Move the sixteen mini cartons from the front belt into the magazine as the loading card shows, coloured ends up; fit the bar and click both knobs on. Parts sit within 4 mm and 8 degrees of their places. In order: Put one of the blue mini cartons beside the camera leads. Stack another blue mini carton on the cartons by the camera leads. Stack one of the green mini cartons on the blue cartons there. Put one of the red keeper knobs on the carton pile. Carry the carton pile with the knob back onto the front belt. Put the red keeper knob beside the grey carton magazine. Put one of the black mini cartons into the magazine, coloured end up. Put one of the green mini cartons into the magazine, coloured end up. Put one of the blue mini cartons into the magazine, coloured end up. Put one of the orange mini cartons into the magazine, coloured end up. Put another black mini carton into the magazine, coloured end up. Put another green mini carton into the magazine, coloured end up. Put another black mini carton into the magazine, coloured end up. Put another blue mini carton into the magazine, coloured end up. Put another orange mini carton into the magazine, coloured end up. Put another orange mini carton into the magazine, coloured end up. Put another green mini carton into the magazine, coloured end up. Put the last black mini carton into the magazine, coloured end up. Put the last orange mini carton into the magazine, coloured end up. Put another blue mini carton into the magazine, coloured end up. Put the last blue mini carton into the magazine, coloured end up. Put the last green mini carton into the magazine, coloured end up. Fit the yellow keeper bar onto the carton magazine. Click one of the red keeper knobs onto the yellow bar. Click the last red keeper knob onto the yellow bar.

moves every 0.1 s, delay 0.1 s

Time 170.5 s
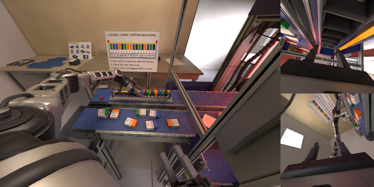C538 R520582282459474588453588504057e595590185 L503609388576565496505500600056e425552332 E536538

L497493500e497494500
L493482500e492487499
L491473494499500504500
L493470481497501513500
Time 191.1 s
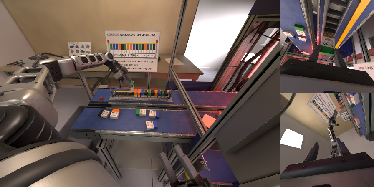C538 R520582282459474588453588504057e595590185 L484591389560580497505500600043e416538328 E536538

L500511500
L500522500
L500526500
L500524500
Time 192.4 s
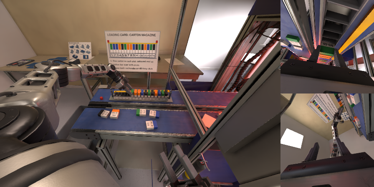C538 R520582282459474588453588504057e595590185 L484608389560580497505500600043e419543330 E536538

L500501500500500500513
hold
hold
L500497500
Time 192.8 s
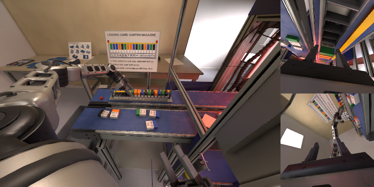C538 R520582282459474588453588504057e595590185 L484609389560580497505500600056e419543330 E536538

L496485500
L491473500498498500500e492488497
L484468498490490505500
L479470495480480510500
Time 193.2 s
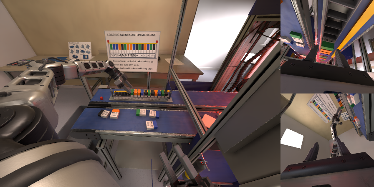C538 R520582282459474588453588504057e595591185 L481601389560580497502503600056e417541329 E536538

L475481491471470514500
L473492488465464516500
L473498484462461516500
L473499482462459515500
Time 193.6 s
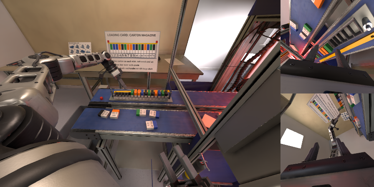C538 R520582282459474588453588504057e595590185 L471594385547587483456539580056e416537329 E536538

L471500479463458514500e495499497
L470501476463458512500e489500494
L469503474464457511500e482502488
L468505472464456510500e475505482
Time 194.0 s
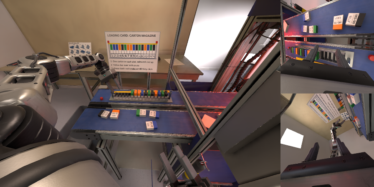C538 R520583282459474588453588504057e595590185 L458595376547581465416553511056e414537327 E536538

L466507470465455509500e468505475
L465508469467454508500
L464510467469453507500
L464514466471455506500
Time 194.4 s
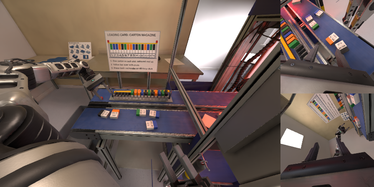C538 R520582282459474588453588504057e595590185 L444598363563569464430529434056e401538317 E536538

L471521471477463504500e474501460
L481526479484473503500e485502473
L493524488492485502500
L499517495497495501500
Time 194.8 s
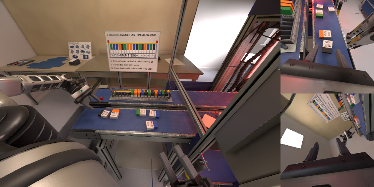C538 R520582282459474588453588504057e595591185 L433607352573564478470501404056e389539300 E536538

L501509499
hold
hold
hold
L505510499
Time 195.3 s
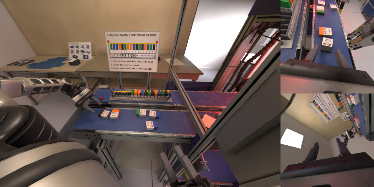C538 R520583282459474588453588504057e595590185 L433610351574564478472500404056e390539301 E536538

L511519497
L513522496500499500500
L511519497
L506512498
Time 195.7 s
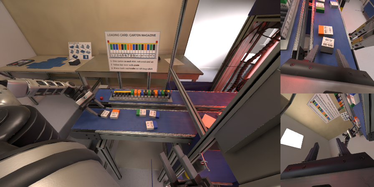C538 R520583282459474588453588504057e595590185 L437617350574564479472500404056e391540303 E536538

hold
hold
L500500500500500500484
L500500500
